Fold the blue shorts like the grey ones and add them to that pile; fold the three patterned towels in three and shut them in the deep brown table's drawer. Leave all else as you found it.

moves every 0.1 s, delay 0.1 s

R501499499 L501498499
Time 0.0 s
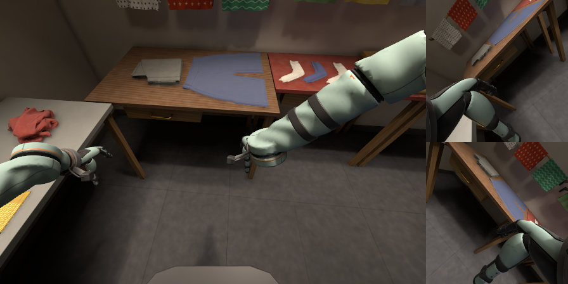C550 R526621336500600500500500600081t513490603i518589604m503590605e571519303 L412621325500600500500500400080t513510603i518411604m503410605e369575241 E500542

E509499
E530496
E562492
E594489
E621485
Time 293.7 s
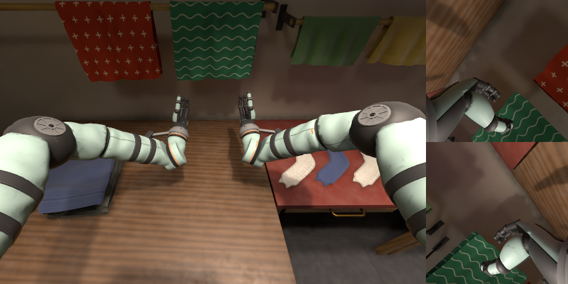C544 R527577386491421561489562578050t513508605i518570605m504571605e568545304 L472580386508421561489438422049t513492605i518430605m503430605e427552303 E500534

hold
E500490
E500467
E500443
E500433
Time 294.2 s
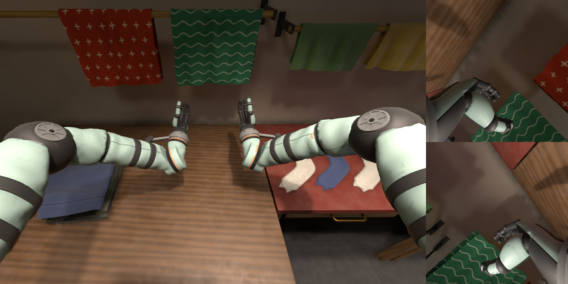C543 R527578386491421561489562578050t513508605i518570605m504571605e568546304 L472580386508421561489438422049t513492605i518430605m503430605e427552303 E500533

E500446
hold
hold
hold
hold
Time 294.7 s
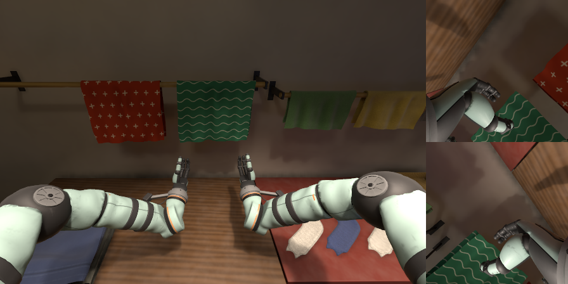C527 R527583383492421561489562578050t513508605i518570605m504571605e568551302 L472586383508421561489438422049t513492605i518430605m503430605e427558301 E500517

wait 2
R500498500i500499500 L500498500m500501500
R500498505t500502500i500498500m500499500 L500498506t500498500i500502500
R500498513t501509499i500494500m500497500 L500498513t500491499i500506499m500503499
R499498521t500504500i500497500m500496500e490513501 L499498521t500499500i500501500m500501500
R500497527t500510499i500493500m500496500e488517501 L499497527t501489498i500507499m500505499
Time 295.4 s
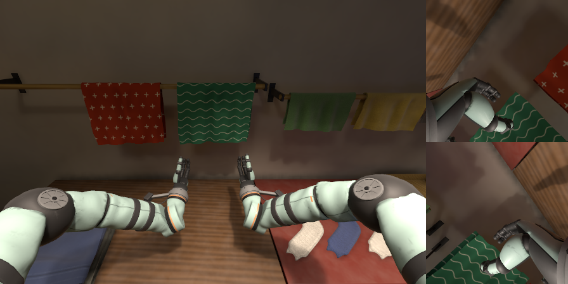C527 R527583387492421561489562578046t513510605i518568605m504570605e566553302 L472586387508421561489438422045t513489605i518432605m503431605e429559301 E500517

R501497527t499501500i500498500m500498500 L500496527t500499500i500502500m500502500
R500496523t500503500i500497500m500499500 L500496523t500496500i500503500
R499495518t501514497i500490498m500494499 L499494519t501487498i500509499m500505500
R500494515t500503500i500496500m500495500e489515499 L499493515t500497500i500504500m500504500
R500493511m500495500 L499491510m500504500
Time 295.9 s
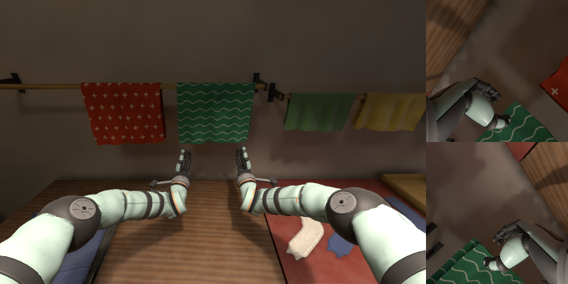C527 R526582400492421561489561578032t513518604i518561605m504565605e559560302 L472585401509421561489439422033t513482604i518438605m503435605e439564302 E500517

R501491507500500500500t500499500i500500501m500499500 L500490507500500500500t499504501
R500486504t501511497i500492498m500497499 L500486504501500500500t500492499i500505500m500502500
R500483501501500500500t500499500i500499500m499500500 L500482501t500500501i500501500
R501483499t500504500i500497499m500497500 L500483499t500496500i500502500
R500486498t499493502i500505501m500499501 L500487498501500500500t500504501i500498501m500502501
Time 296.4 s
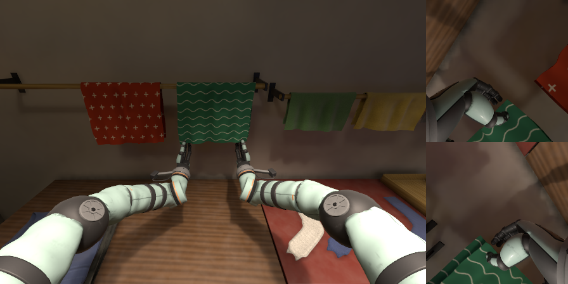C527 R526577405492421560489561579018t513527602i518554604m504560604e557560302 L472579405508421560489439421022t513476604i518443605m503439605e442563302 E500517

R500492498
Li500499500
R500498499501500500500 Lm500501500
R500498498
hold
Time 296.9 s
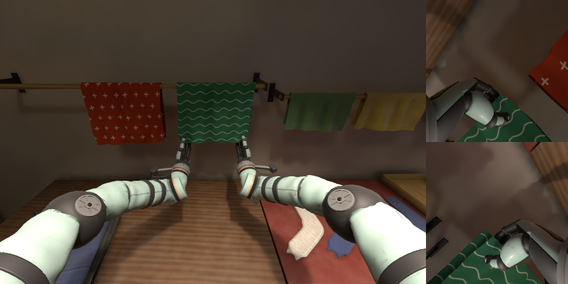C527 R526574406492420560489560579026t512520604i518559605m504559605e557558302 L472576406508420560489440421025t513479605i518442605m503441606e441561302 E500517

hold
hold
L500497497
R501498497
hold
hold
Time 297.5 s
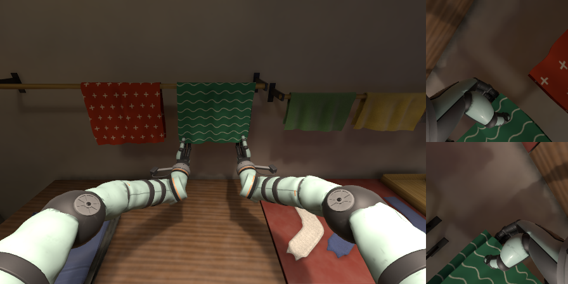C527 R526574405492420559489560579026t512520604i518559605m504559605e558558302 L472576405508420560489440421025t513479605i518442605m503441606e441561302 E500517

R500498498
hold
Rt500503500i500497500m500497500 Lt500498500i500502500m500503500
Rt501507499i500496499m500497499 Lt500494499i500503500m500503499
Rt500501500i500500501m500499500 Lt500499500i500500501m500501500
Rt500505499i500497499m500498499 Lt500499500i500501500m500501500
Rt501513496i500492498m500495499 Lt500499500i500503500m500503500
Rt500501500i500497500m500497500 Lt500494498i500505498m500502499
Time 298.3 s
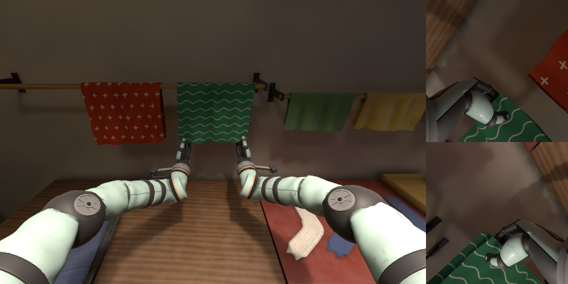C527 R526574405492420559489560579020t513524604i518557605m504557605e558558302 L472576405508420560489440421021t513477605i518443606m503444605e441561302 E500517

R500497498t501506498i500496499m500498499 Lt500499500i500501500m500501500
Rt499493502i500504501m500501501 Lt500494498i500504499m500502499
Rt500502500i500498500m500499500 Lt501485495i499510497m500506498
Rt501512496i499491497m500495499 Lt503475489i499517493m501509496
Rt500499501i500499501m500498500 Lt500503502i500499501m500501501
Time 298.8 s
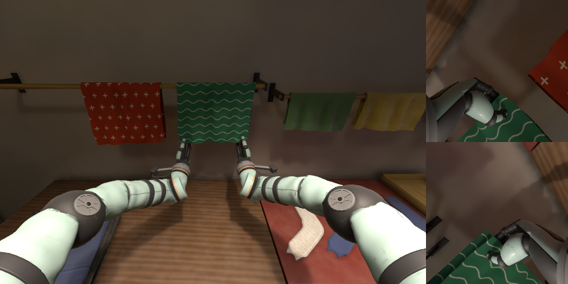C527 R526574405492420559489560579013t513528603i518553605m504554605e558558302 L472576405508420560489440421009t513470603i518449604m503448604e441561302 E500517

Rt500501500i500499500 L499497498t500503502i500499501m500499501
Rt501510497i500494498m500496499 Lt501490496i500508497m500502500
Rt503525488i499484492m500491496 Lt499506502i500497501m500498501
Rt499494502i500503501m500501501 Lt499504502i500498502m500501501
Rt499496501i501503501m500503501 Lt500498500i500501500
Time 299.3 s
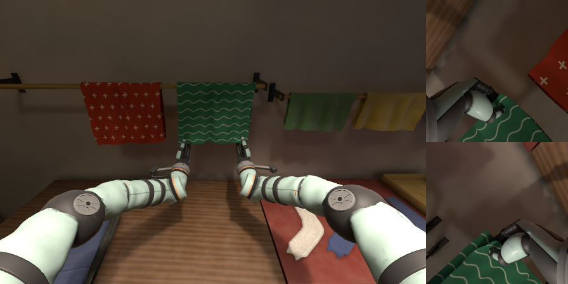C527 R526574405492420559489560579000t514536602i517547603m504547603e558558302 L472575405508420560489440421000t513464602i518453603m504452604e441561302 E500517

Rt502508497i501493498m500499500 Lt503481492i499512495m500506497
Rt504524487i500483492m500492496 Lt504471484i499519490m500510495
Rt505529483i499480490m500489495 Lt503477488i499515493m500508496
Rt504524486i500483492m500492497 Lt503481490i500513494m500505498
Rt504524486i499483492 Lt504477486i499517492m501506497
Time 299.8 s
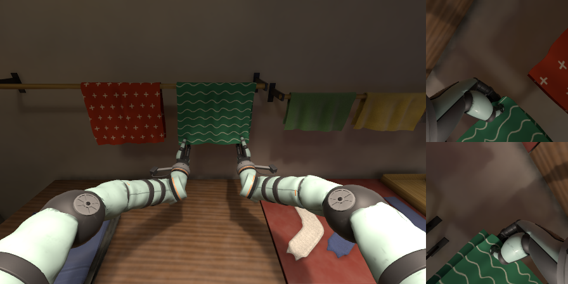C527 R526574405492420559489560579000t513539601i517546603m503546603e558558302 L472575405508420559489440421000t513462602i517454604m503455603e441561302 E500517

Rt504524485i499482491m501493497 Lt504474484i498519491m501507497
Rt505525484i500481490m501492496 Lm501507497
Lt505474484i498519490
Lt506473483i499520489m500508496
Ri499481490
